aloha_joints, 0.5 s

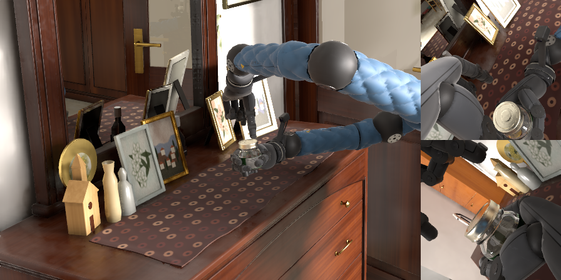R joints 61 -17 -56 45 -58 33 -171, 520 303 112, -50 87 4, 86 50 -7, 18, tips 16 30 120, 26 74 124, 6 54 119, -14 43 56. L joints -36 128 43 95 132 -48 -19, 546 275 195, -6 -5 -100, -73 68 1, 70, tips 17 12 122, 29 -105 124, 6 -44 77, -13 -40 66. Torso joints 344. Camera -296 1724 688, 52 -80 -30, -84 -53 -5
[-0.627, 2.238, 0.746, 1.665, 2.310, -0.837, -0.324, 0.73, 0.017, 0.012, 0.122, 0.029, -0.105, 0.124, 0.006, -0.044, 0.077, -0.013, -0.040, 0.066, 1.063, -0.290, -0.975, 0.783, -1.005, 0.584, -2.988, 0.18, 0.016, 0.030, 0.120, 0.026, 0.074, 0.124, 0.006, 0.054, 0.119, -0.014, 0.043, 0.056, 0.344]

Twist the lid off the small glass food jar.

[-0.606, 2.203, 0.725, 1.691, 2.309, -0.804, -0.257, 0.52, 0.017, -0.002, 0.123, 0.028, -0.087, 0.125, 0.006, -0.044, 0.075, -0.013, -0.040, 0.066, 1.061, -0.285, -0.983, 0.798, -1.012, 0.563, -2.973, 0.02, 0.018, 0.058, 0.110, 0.026, 0.069, 0.124, 0.006, 0.045, 0.116, -0.014, 0.043, 0.057, 0.344]
